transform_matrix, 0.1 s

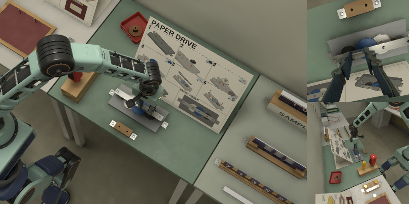R 408 -365 72, -1 1 -100, 2 100 1, 32. Base. Camera -175 -644 1746, 34 15 -93, 52 -85 6
matrix: -1.000 0.024 -0.006 0.408 0.024 1.000 0.006 -0.365 0.006 0.006 -1.000 0.072; gripper: 0.032
base: 0.000 0.000 0.000

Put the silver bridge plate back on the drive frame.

gripper: 0.039
